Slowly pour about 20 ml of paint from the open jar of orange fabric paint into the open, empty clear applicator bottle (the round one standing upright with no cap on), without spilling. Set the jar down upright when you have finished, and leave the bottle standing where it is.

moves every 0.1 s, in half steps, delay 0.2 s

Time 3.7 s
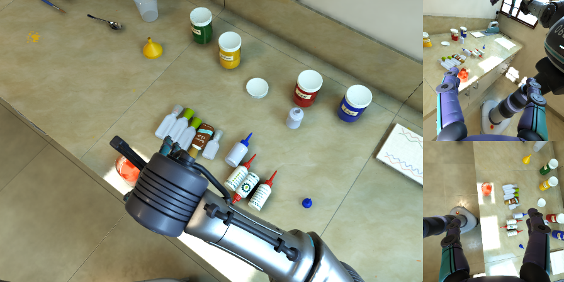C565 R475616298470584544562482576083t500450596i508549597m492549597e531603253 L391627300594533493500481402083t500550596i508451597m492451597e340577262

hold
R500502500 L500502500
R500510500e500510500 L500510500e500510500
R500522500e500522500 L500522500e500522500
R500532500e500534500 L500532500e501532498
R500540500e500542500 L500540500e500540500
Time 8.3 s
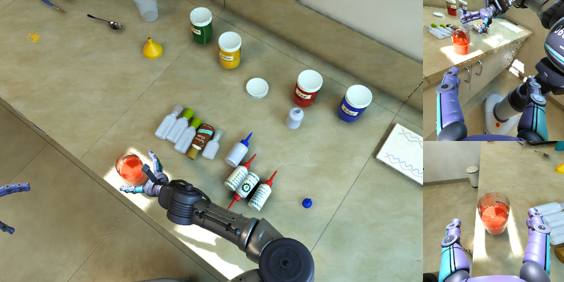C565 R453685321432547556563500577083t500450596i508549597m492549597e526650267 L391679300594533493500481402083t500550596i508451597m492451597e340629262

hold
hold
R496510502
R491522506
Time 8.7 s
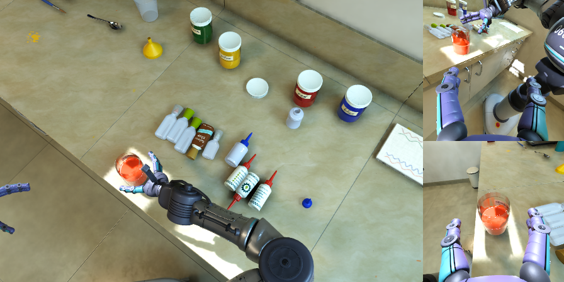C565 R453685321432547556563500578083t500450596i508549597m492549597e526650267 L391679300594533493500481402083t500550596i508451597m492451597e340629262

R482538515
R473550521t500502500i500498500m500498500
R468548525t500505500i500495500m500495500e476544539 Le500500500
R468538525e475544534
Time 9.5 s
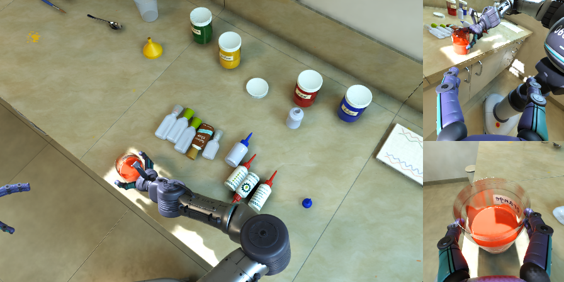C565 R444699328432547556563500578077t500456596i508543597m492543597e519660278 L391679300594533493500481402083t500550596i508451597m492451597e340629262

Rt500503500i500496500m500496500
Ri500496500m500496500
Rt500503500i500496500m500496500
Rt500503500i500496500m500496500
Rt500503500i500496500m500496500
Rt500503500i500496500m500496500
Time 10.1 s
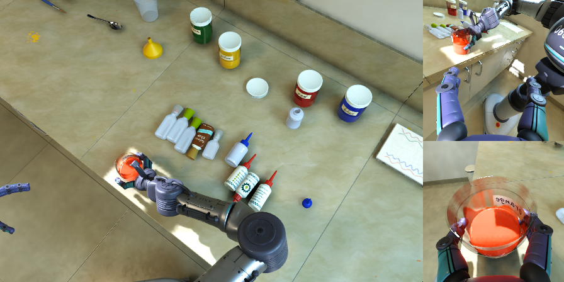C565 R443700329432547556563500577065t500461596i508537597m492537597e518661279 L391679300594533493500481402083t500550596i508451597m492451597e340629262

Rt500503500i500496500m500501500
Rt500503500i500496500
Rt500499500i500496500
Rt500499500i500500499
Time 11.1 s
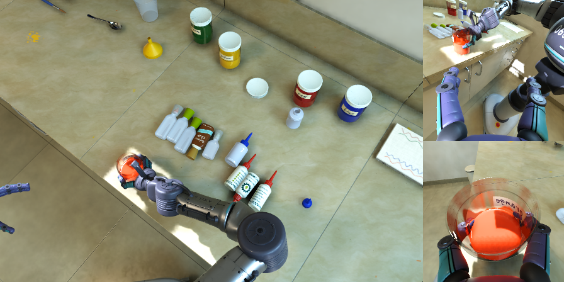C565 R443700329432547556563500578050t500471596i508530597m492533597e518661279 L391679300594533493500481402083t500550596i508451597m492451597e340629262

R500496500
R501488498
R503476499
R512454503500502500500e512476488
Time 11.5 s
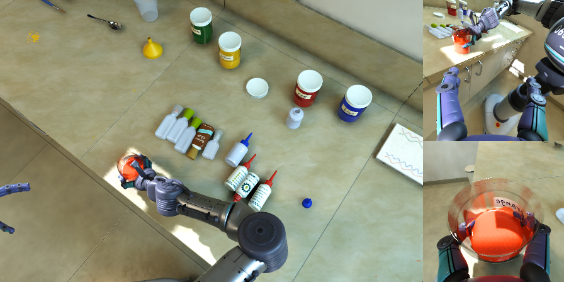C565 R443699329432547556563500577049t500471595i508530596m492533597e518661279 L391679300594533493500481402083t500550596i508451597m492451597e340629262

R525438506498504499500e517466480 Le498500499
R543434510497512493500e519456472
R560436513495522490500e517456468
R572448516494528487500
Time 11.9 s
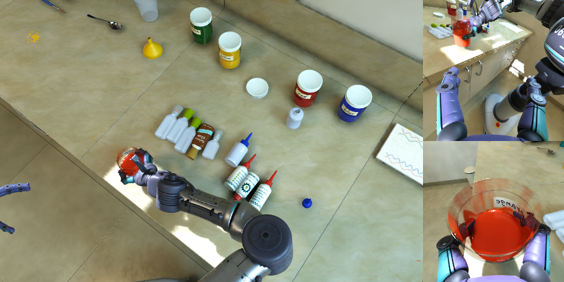C565 R446691330433548557564500576049t500471595i508530596m492533597e520656277 L391679300594533493500481402083t500550596i508451597m492451597e340629262

R578460517493530484500
R582470519494532482500
R584476520494534482500
R585480521496534484500
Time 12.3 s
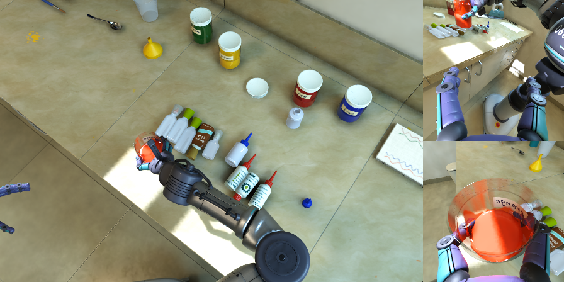C565 R461679333449556566578496563049t500471595i508530596m492533597e525650269 L391679300594533493500481402083t500550596i508451597m492451597e340629262

R588484521497534482500
R588488521498532480500
R590490522498532480500t500541478
R590492522498530480500
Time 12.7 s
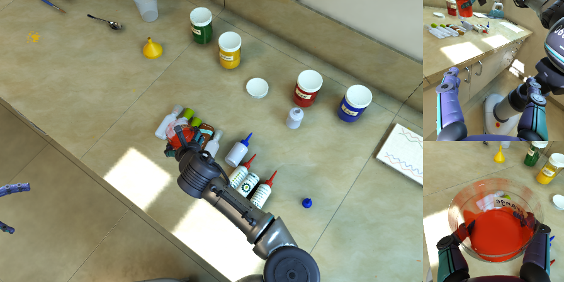C565 R480675338475563573590487542049t500471595i508530596m492533597e527650264 L391679300594533493500481402083t500550596i508451597m492451597e340629262

R590496522499528478500
R590498522499526478500
R589498523501526479500
R589500523502524478500
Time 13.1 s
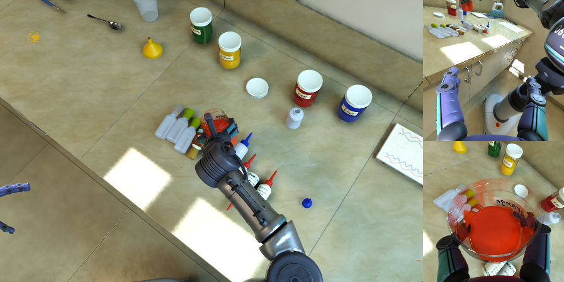C565 R500674343502566575594473521049t500472595i508530596m492533597e528650263 L391679300594533493500481402083t500550596i508451597m492451597e340629262

R588504521500522477500
R588504521500520477500
R590506522498518476500
R590510522497518475500
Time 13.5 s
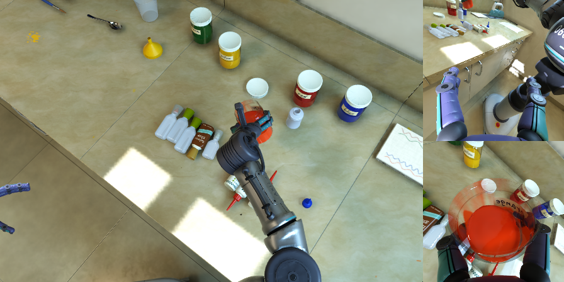C565 R520675348526563573591458505049t500471595i508530596m492533597e527649264 L391679300594533493500481402083t500550596i508451597m492451597e340629262

R589512523497514475500
R587514522495510474500
R585518521491508473500
R573522519488504474500
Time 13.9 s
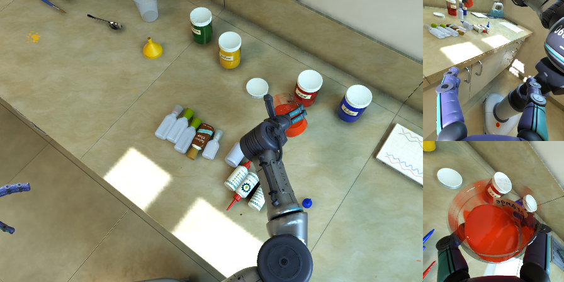C565 R540677353546558568581442495049t500471595i508530596m492533597e525648269 L391679300594533493500481402083t500550596i508451597m492451597e340629262

R556524515487502476500
R536522510486500480500
R518518504489500484500
R509512501493500489500
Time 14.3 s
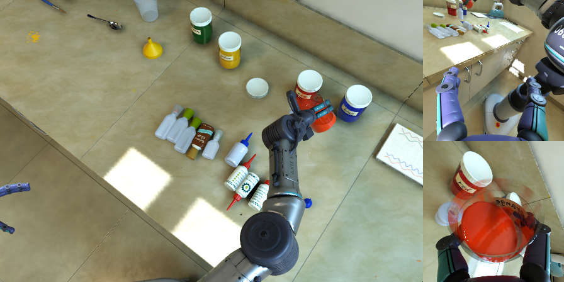C565 R557682357559553561568427497049t500471595i508530596m492533597e519649278 L391679300594533493500481402083t500550596i508451597m492451597e340629262

R503506499497500493500
R500504500
hold
hold
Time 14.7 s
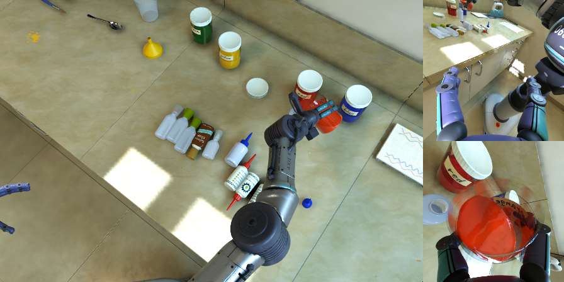C565 R560685358564551558561421502049t500471595i508530596m492533597e516651281 L391679300594533493500481402083t500550596i508451597m492451597e340629262

hold
hold
hold
hold
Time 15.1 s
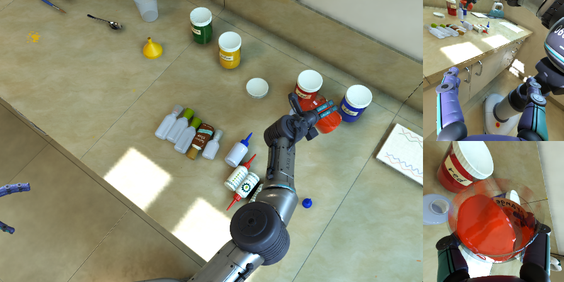C565 R559685358564551558561421502049t500471595i508530596m492533597e516652281 L391679300594533493500481402083t500550596i508451597m492451597e340629262

hold
hold
hold
hold
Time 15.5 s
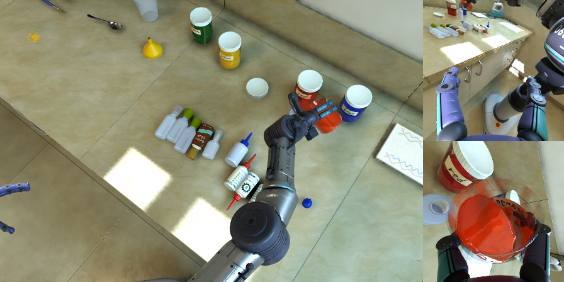C565 R559685358564551558561421502049t500471595i508530596m492533597e516651281 L391679300594533493500481402083t500550596i508451597m492451597e340629262

hold
hold
hold
hold
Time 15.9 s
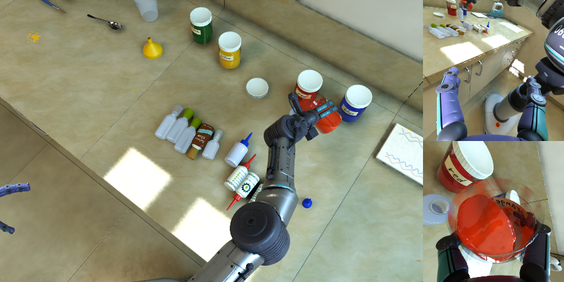C565 R559685358564551558561421502049t500471595i508530596m492533597e516651281 L391679300594533493500481402083t500550596i508451597m492451597e340629262

hold
hold
hold
hold
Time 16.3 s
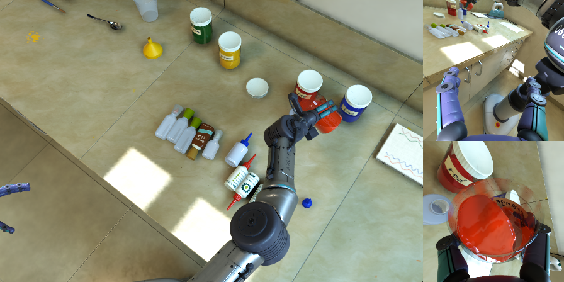C565 R559685358564551558561421502049t500471595i508530596m492533597e516651281 L391679300594533493500481402083t500550596i508451597m492451597e340629262

hold
hold
hold
hold
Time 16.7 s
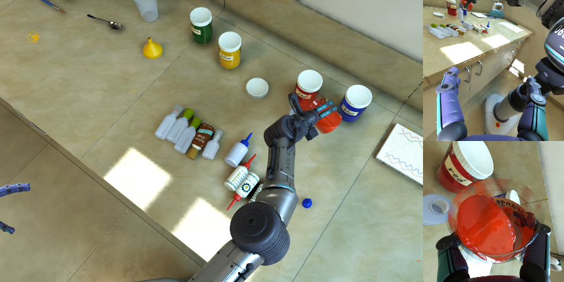C565 R559685358564551558561421502049t500471595i508530596m492533597e516651281 L391679300594533493500481402083t500550596i508451597m492451597e340629262

hold
hold
hold
hold
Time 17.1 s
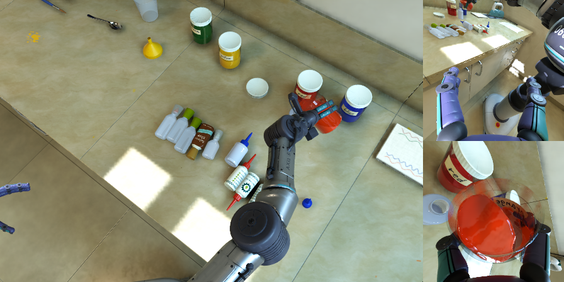C565 R559685358564551558561421502049t500471595i508530596m492533597e516651281 L391679300594533493500481402083t500550596i508451597m492451597e340629262

hold
hold
hold
hold
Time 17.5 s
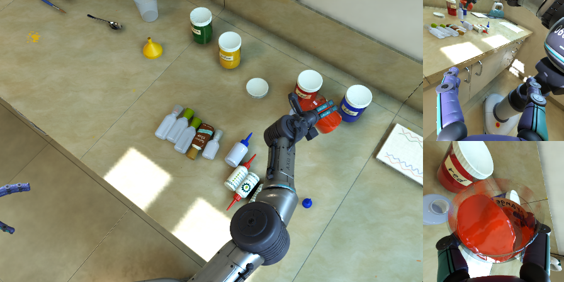C565 R559685358564551558561421502049t500471595i508530596m492533597e516651281 L391679300594533493500481402083t500550596i508451597m492451597e340629262

hold
hold
hold
hold
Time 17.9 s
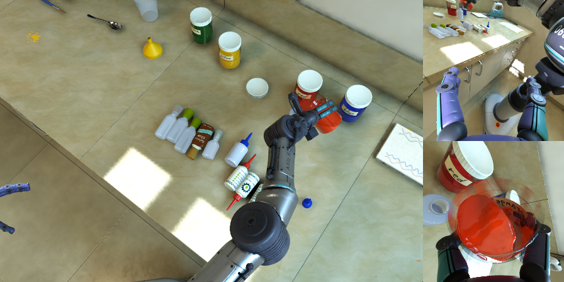C565 R559685358564551558561421502049t500471595i508530596m492533597e516651281 L391679300594533493500481402083t500550596i508451597m492451597e340629262

hold
hold
hold
hold
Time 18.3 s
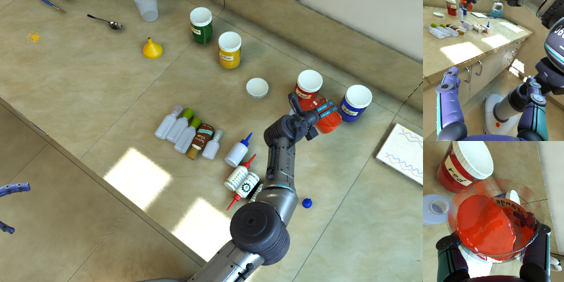C565 R559685358564551558561421502049t500471595i508530596m492533597e516651281 L391679300594533493500481402083t500550596i508451597m492451597e340629262

hold
hold
hold
hold
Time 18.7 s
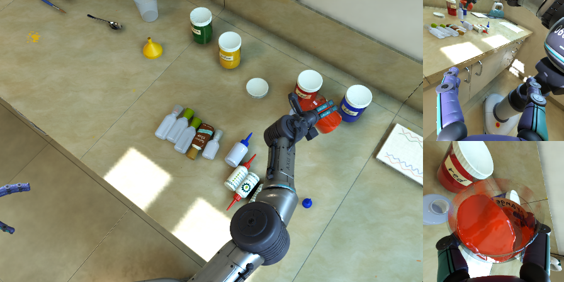C565 R559685358564551558561421502049t500471595i508530596m492533597e516651281 L391679300594533493500481402083t500550596i508451597m492451597e340629262

hold
hold
hold
hold
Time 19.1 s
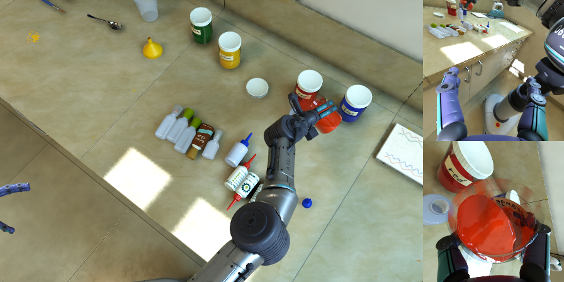C565 R559685358564551558561421502049t500471595i508530596m492533597e516651281 L391679300594533493500481402083t500550596i508451597m492451597e340629262

hold
hold
hold
hold
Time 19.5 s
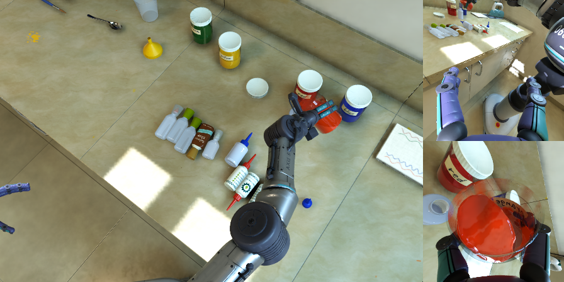C565 R559685358564551558561421502049t500471595i508530596m492533597e516651281 L391679300594533493500481402083t500550596i508451597m492451597e340629262

hold
hold
hold
hold
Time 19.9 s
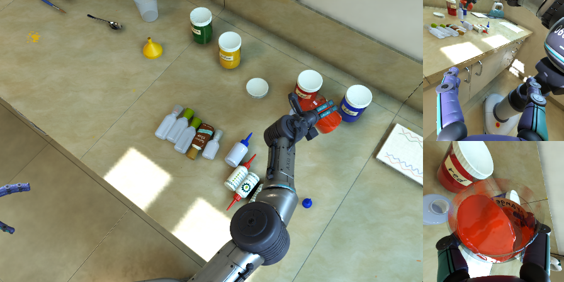C565 R559685358564551558561421502049t500471595i508530596m492533597e516651281 L391679300594533493500481402083t500550596i508451597m492451597e340629262

hold
R498504499498500496500
R498512499497498493500
R497516501495498492500
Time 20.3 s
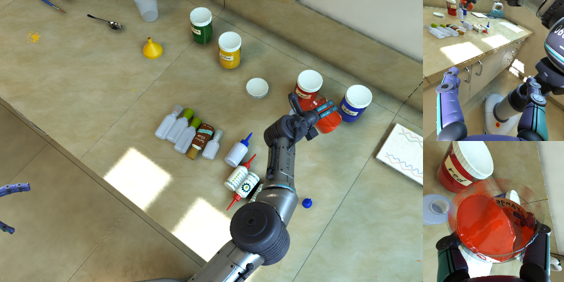C565 R559685358564551558561421502049t500471595i508530596m492533597e516651281 L391679300594533493500481402083t500550596i508451597m492451597e340629262

R497516501495498492500
R498514499497500493500
R498510499499500495500
R498506499
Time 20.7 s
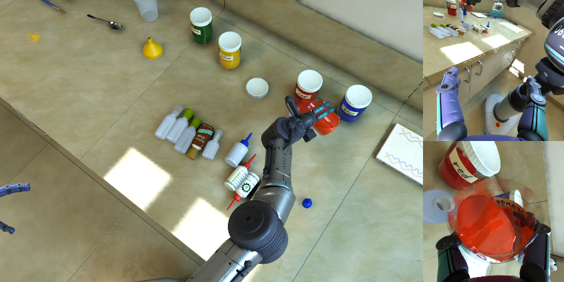C565 R559688358566549557557418505049t500471595i508530596m492533597e515653282 L391679300594533493500481402083t500550596i508451597m492451597e340629262

R500500500498500499500
hold
hold
hold
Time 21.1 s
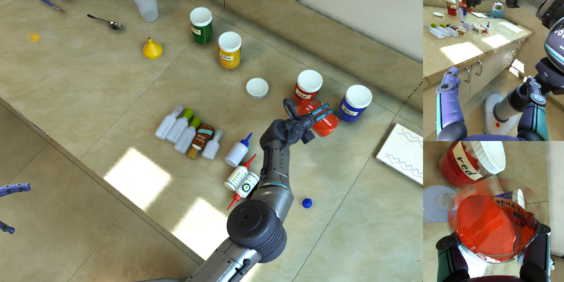C565 R559690358567548557555416506049t500471595i508530596m492533597e515654283 L391679300594533493500481402083t500550596i508451597m492451597e340629262

hold
R501498498499498497500
hold
R500498500499500497500
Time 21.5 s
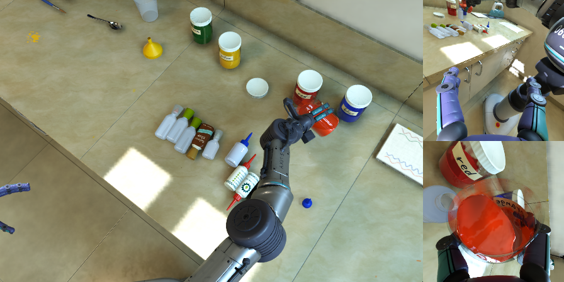C565 R559690358567548557555416506049t500471595i508530596m492533597e515654283 L391679300594533493500481402083t500550596i508451597m492451597e340629262

hold
R500498500498500499500e502506501
R501498498497500498500
hold
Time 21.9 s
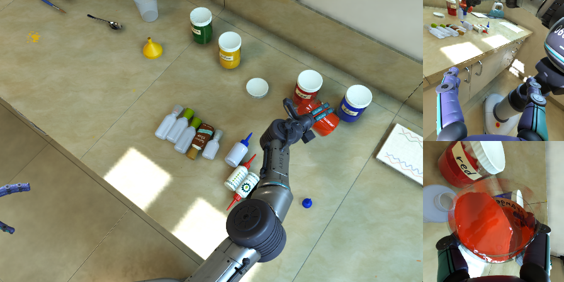C565 R559690358568547557553415507049t500471595i508530596m492533597e515654283 L391679300594533493500481402083t500550596i508451597m492451597e340629262

hold
hold
R498496499501500498500
R498496499499500497500
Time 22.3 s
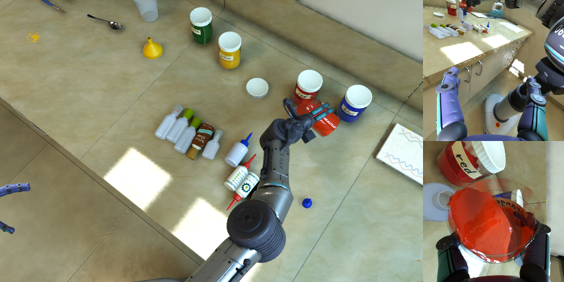C565 R559690358568547556552415508049t500471595i508530596m492533597e515654283 L391679300594533493500481402083t500550596i508451597m492451597e340629262

hold
R500500500
hold
hold
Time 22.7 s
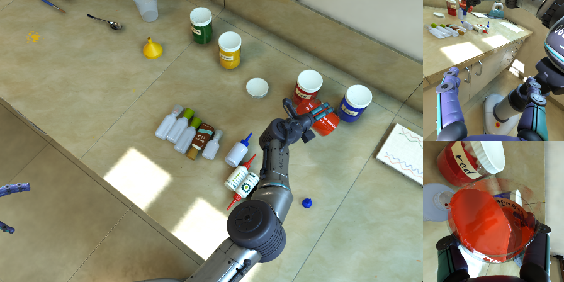C565 R559689358569546556551414508049t500471595i508530596m492533597e515654283 L391679300594533493500481402083t500550596i508451597m492451597e340629262

hold
hold
R500498500498500499500
hold
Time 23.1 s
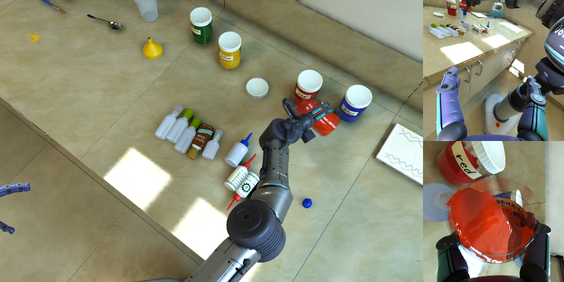C565 R559689358569546556551414508049t500471595i508530596m492533597e515654283 L391679300594533493500481402083t500550596i508451597m492451597e340629262

hold
hold
hold
hold
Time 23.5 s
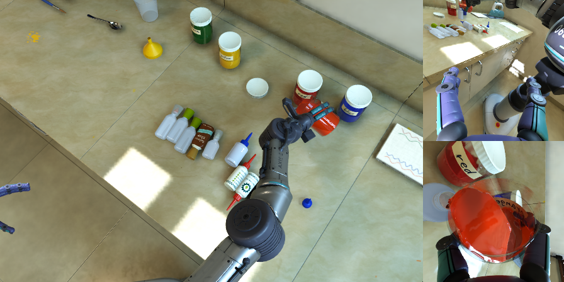C565 R559689358569547556551414509049t500471595i508530596m492533597e515654283 L391679300594533493500481402083t500550596i508451597m492451597e340629262

hold
hold
R498498499
R498498499499500497500
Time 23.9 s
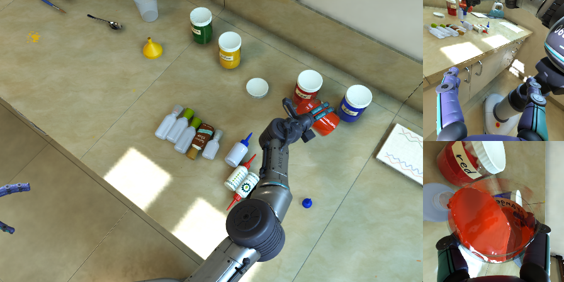C565 R559689358569546556551414509049t500471595i508530596m492533597e515654283 L391679300594533493500481402083t500550596i508451597m492451597e340629262

hold
R500498500500500500500
hold
hold
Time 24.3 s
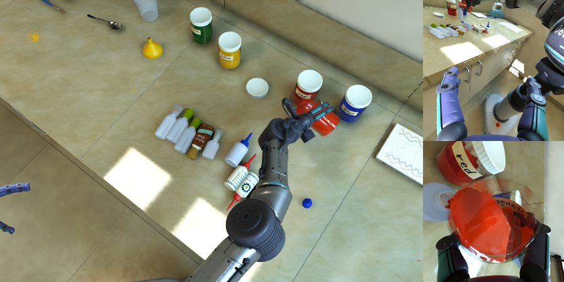C565 R559689358569546556550414509049t500471595i508530596m492533597e515654283 L391679300594533493500481402083t500550596i508451597m492451597e340629262

hold
hold
hold
hold
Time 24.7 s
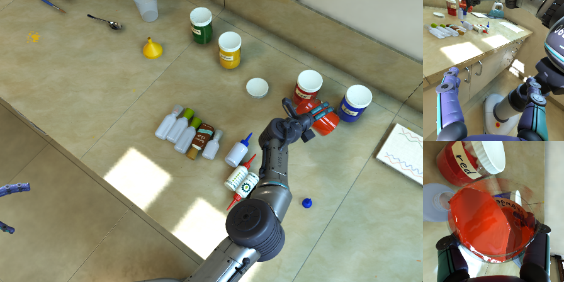C565 R559689359569546556550414509049t500471595i508530596m492533597e515654283 L391679300594533493500481402083t500550596i508451597m492451597e340629262

hold
R499498497498500499500
hold
hold
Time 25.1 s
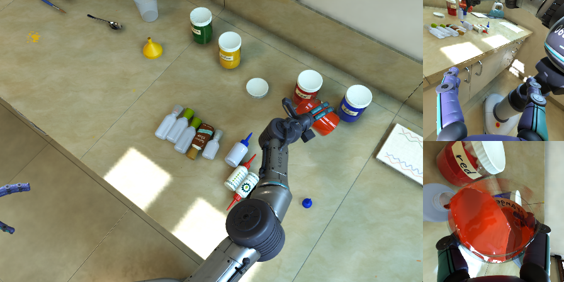C565 R559689359569546556550414509049t500471595i508530596m492533597e515654283 L391679300594533493500481402083t500550596i508451597m492451597e340629262

R500498500
hold
hold
hold
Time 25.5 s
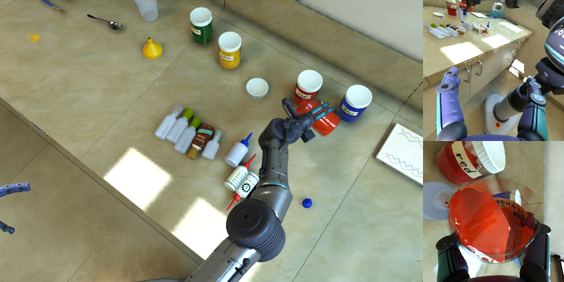C565 R559689358569546555550414510049t500471595i508530596m492533597e515654283 L391679300594533493500481402083t500550596i508451597m492451597e340629262

hold
hold
hold
hold
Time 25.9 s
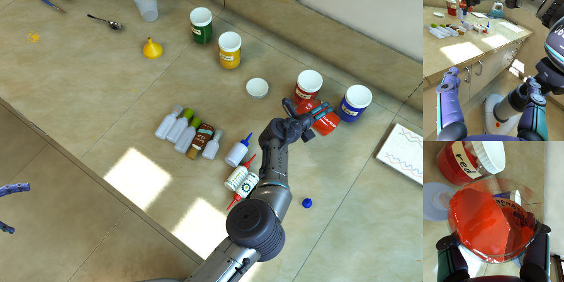C565 R559689358569546555550414510049t500471595i508530596m492533597e515654283 L391679300594533493500481402083t500550596i508451597m492451597e340629262

hold
hold
R500498500501500498500
hold
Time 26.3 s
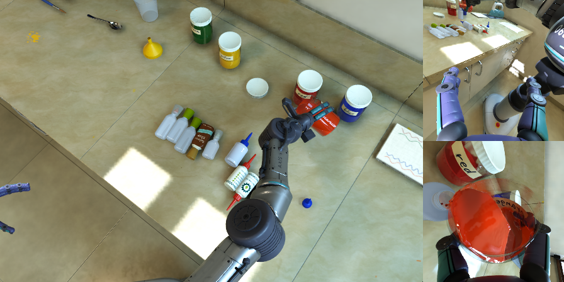C565 R559689358569546555550414510049t500471595i508530596m492533597e515654283 L391679300594533493500481402083t500550596i508451597m492451597e340629262

R498498499498500499500
hold
hold
R500498500
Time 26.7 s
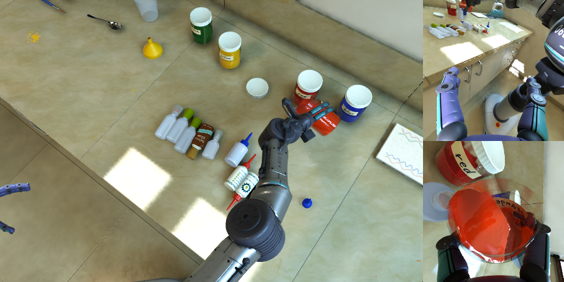C565 R559689358570546555549413510049t500471595i508530596m492533597e515654283 L391679300594533493500481402083t500550596i508451597m492451597e340629262

hold
hold
hold
hold
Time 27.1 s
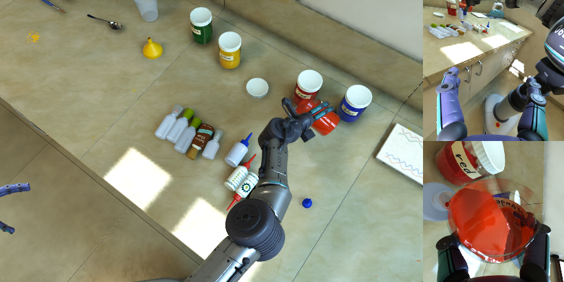C565 R559689358570546555549413510049t500471595i508530596m492533597e514654283 L391679300594533493500481402083t500550596i508451597m492451597e340629262

hold
hold
hold
R500498500499500497500
